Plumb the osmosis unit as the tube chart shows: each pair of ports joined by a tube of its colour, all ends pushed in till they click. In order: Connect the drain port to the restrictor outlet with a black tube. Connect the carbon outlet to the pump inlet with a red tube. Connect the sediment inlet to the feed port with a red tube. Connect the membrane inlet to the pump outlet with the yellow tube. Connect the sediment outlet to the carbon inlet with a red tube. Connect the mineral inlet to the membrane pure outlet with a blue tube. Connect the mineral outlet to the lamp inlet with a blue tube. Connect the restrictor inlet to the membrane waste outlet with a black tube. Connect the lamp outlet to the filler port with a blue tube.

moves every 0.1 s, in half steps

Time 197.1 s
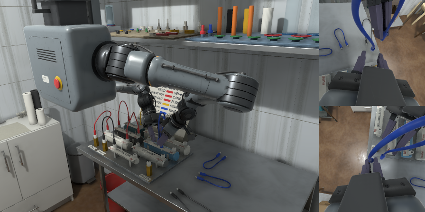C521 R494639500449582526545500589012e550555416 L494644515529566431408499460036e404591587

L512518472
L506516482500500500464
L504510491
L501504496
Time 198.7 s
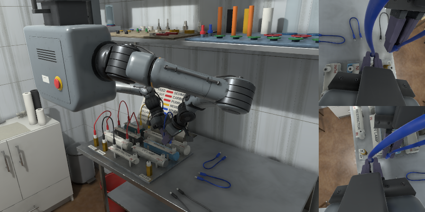C521 R501647518460583538568500573012e551559425 L508652531538574445421496439013e409591585

R540544601500550498500 L568526617515456511500
R540546601502550500500 L568526617513456509500
R539546600504548501500e491540556 L567524613512456507500
R536544588507544502500 L560526602512460505500
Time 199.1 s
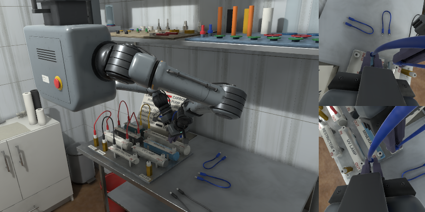C521 R510657540475582551590500544012e550569437 L522658556547581466445497416013e416588584

R527542566504532501500 L545528575509470502500
R516538539502520501500 L526530547506482500500
R508530517502510501500 L512528522502490501500
R503524503502504500500 L503524505500496500500
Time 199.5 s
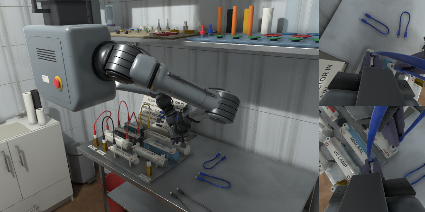C521 R513664547481581556595500532012e547575443 L528663565550583475456500410013e421587581

R500516500 L500516498
R498508500 L500508498
hold
hold
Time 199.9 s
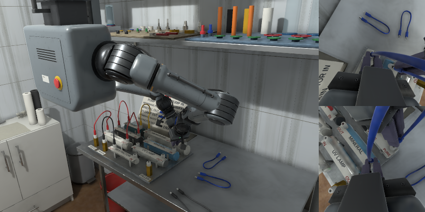C521 R513666547482581556595500531012e546577444 L528665565550583475456500410013e421588580

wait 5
R500498502
hold
hold
hold
R500500498
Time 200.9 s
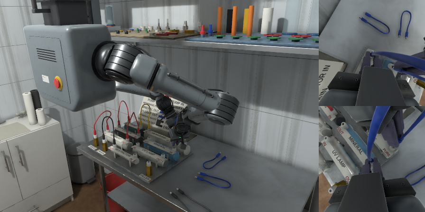C521 R513666548482581556595500531012e547577444 L528665565550583475456500410013e421588580

R500502498 L500502500500500498500
R500510498498500500500 L500510500
R500518498 L498520499500502498500
R500526498 L498528499
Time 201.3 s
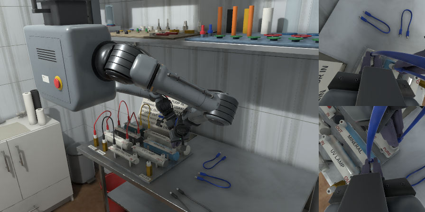C521 R513668547481581555595500531012e546577444 L528668564551582474455500411013e421589580

R498532499 L498536499500500500500
R497536495498500499500 L491544498501500504500
R495540489494500500500 L484548496501498506500
R493544487 L480548495502498508500
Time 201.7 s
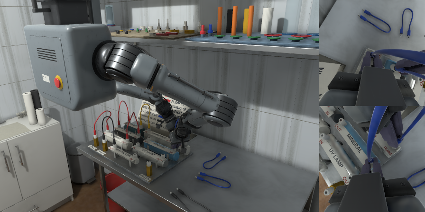C521 R513670547480580556595501532012e545579444 L528671564552581474455500411013e421590578

R492544483 L476548496
R492540483491502496500
L476548496
hold
hold
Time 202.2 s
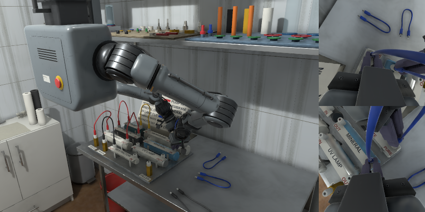C521 R513671547481580556595500531012e545580444 L528671564553581473455500411013e420590578

R495526487491500498500e500502516 L481534497e515496494
R496516491493500498500e501498514 L487522497504498509500
R497506497495500497500e502496510 L492508500503498505500
R500496500498500499500 L498496500
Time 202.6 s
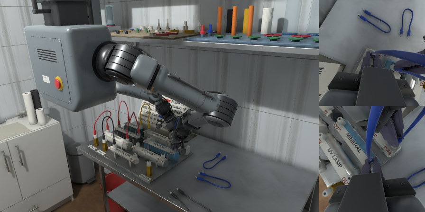C521 R513671547482581556595500532012e546579445 L528671564553581474455500411013e420590579

R500494500 L498494500
L499494502500500502500
hold
hold
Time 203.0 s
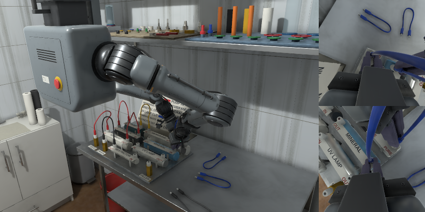C521 R513671547482581555595500531012e546579445 L528671564551582475456500410013e421589579

R500496500500500500518 L499496502500500500518
R500498500 L499498502
hold
hold
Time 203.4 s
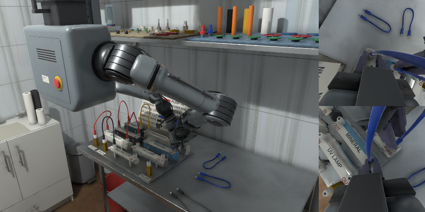C521 R513671547482581555595500531019e545579445 L528670565552582475456500410031e421589579

hold
hold
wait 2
R500498498 L498498500
R501494496 L496494501
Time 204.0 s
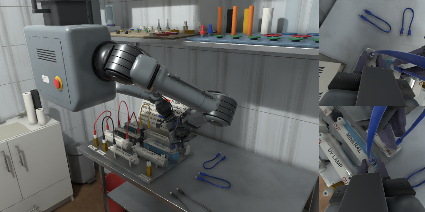C521 R513671547482581555595500531030e546578445 L528670565551582475455500410031e421589579

R503484489 L489484505
R506474482 L483472508
R509468477 L478466512
R513468478501496496497 L474464511500500500506
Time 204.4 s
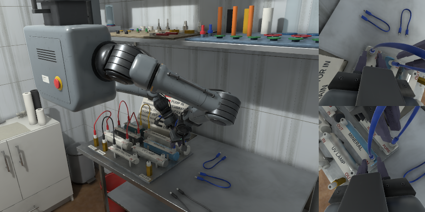C521 R514665544482581555595500531030e547575440 L524665566552582475456500410031e416588583

R521476486504488484500 L466460511
R532486496509478471500 L455456509
R542494504512468456500 L444450499
R551500506513462445500 L438446484
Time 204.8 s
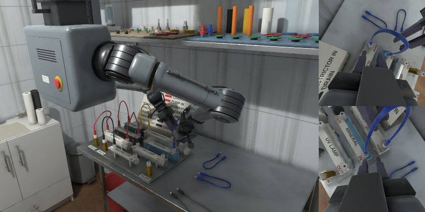C521 R521662542490581558586478545027e549572437 L514655568552582475456501410037e405587590

R553500507512460439500e506486500 L436444464e441490527
R555500507509460438500 L438440451
R556498509505460437500 L439440447500498498500
R557500506501460436500 L441440445497496495500
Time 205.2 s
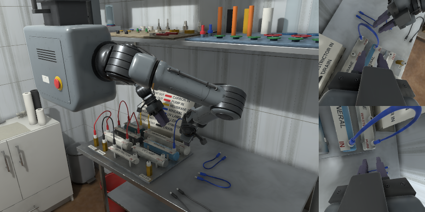C521 R533661544509577563550442564027e550569437 L501641558553581476457501410037e392586595

R556498509499460436500 L440440443496494493500
R556498509496462435500 L445442446496492491500
R555498507494464434500e504490517 L455454443496492491500
R555498505490466434500 L469468440496490491500
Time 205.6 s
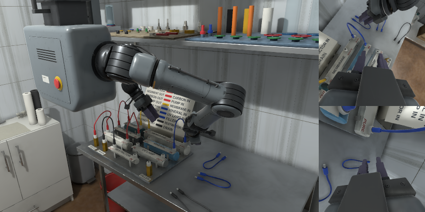C521 R545661546526570566497432573027e551567440 L489629546559577477462501407037e381586595

R557496506486468434500 L483494438496490491500
R555498507484468434500 L491522440496492491500
R553506507480470435500 L491542449495492489500
R551518506477472434500 L487552458496492491500
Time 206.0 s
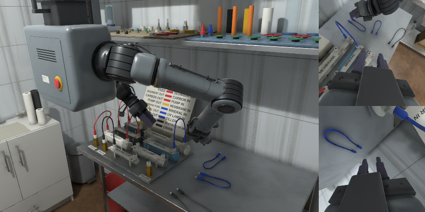C521 R558661547543561566450455574027e551567446 L486632533566572479469501405037e375594589

R542540504476476436500e483534548 L485548475497494495500
R532560502475480442500e469560541 L489534488499496496500
R517568502481484457500e463568534 L493518498499498496500
R504564499487490474500e464562519 L496508499
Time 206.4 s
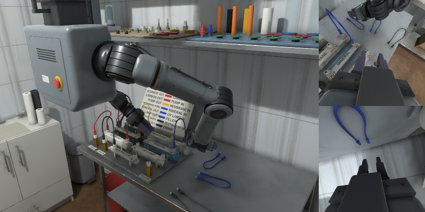C521 R565672548556551565427494568027e545577455 L483640529569569480472500404037e368598584

R500546498495496487500
R500524498
R500510500
hold
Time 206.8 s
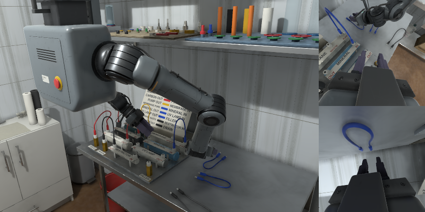C521 R565679548558549565425500567027e541583457 L483640529570569480472500404037e368598584

R500500500498500500500
hold
hold
R503504503
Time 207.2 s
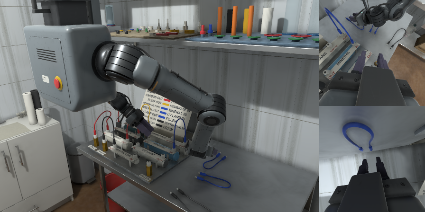C521 R565679548558550565425500567027e541583457 L483640530570569480472500404037e368598584

R509510510
R523522525502500500500
R534532537
R537538542500502500500
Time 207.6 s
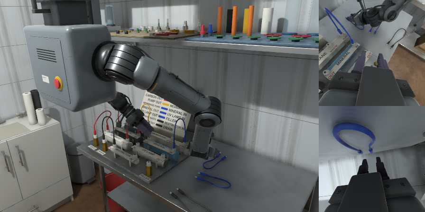C521 R570684553558549565425500567027e538587462 L483640529570569480472500404037e368598584

R537538540
R526532529
R514522515500500500473
R507512504
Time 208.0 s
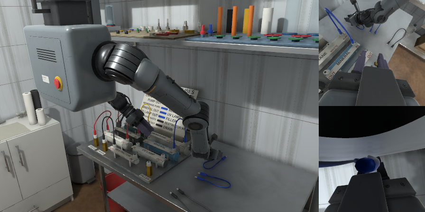C521 R576690559559549565426500567027e529594470 L483640530570569480472500404037e368598584

R504506501
hold
hold
hold
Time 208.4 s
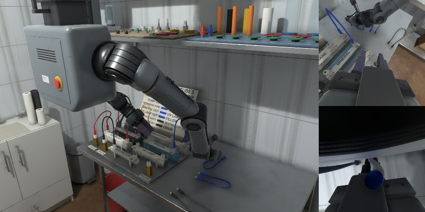C521 R576691560559549565426500567012e528594471 L483640529570569480472500404037e368598584

R500500500
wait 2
R500494500
R500486500
R500466500
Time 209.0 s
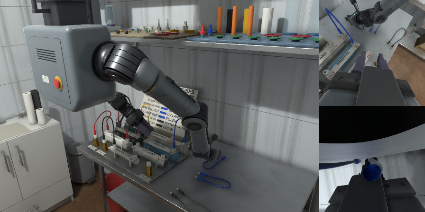C521 R576690560559549565426500567012e529593470 L483640530570569480472500404037e368598584

R498448499502500501500
R490432494505504513500
R476426487511506526500
R458432480517512543500
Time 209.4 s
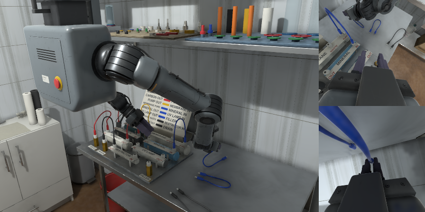C521 R573676558556552565428490569012e541583460 L483640530570569480472500404037e368598584

R439442472521516559500e540454422
R431452470520520565500
R430460468517522570500
R430464466513526571500
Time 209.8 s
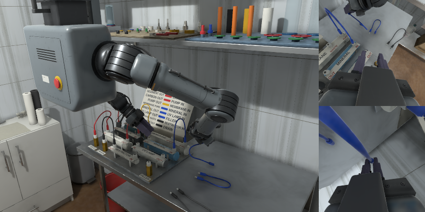C521 R559665552538564567453451574012e548575443 L483640530570569480472500404037e368598584

R430464466509528570500
R430464466507530570500
R429466464503532571500e506474459
R429466464499532570500
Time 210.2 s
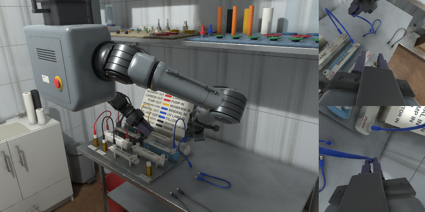C521 R544656544516575565502434575012e549570432 L483640529570569480472500404037e368598584

R430462466495534569500
R427464464490536568500
R427464463486536567500
R429464462481536564500
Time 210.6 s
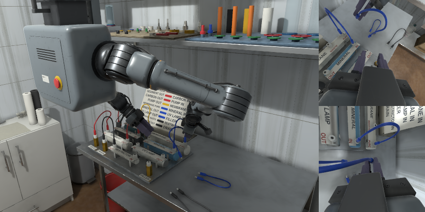C521 R528648536493581559551452572012e550565426 L483640529570569480472500404037e368598584

R431462463479538563500
R436464466477536557500
R443470469477530549500e503488497
R462480479483520533500e504488501
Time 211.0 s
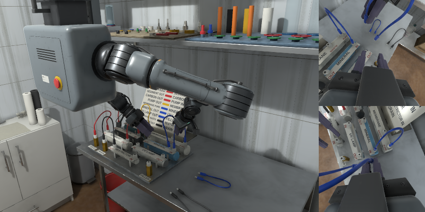C521 R515640529473582550581490558012e550563424 L483640529570569480472500404037e368598584

R481490490490510519500
R491498496
hold
hold
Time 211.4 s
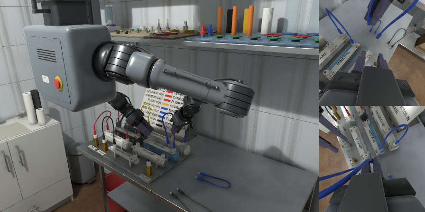C521 R512638527469582548583500555012e550562424 L483640530570569480472500404037e368598584

hold
hold
hold
hold
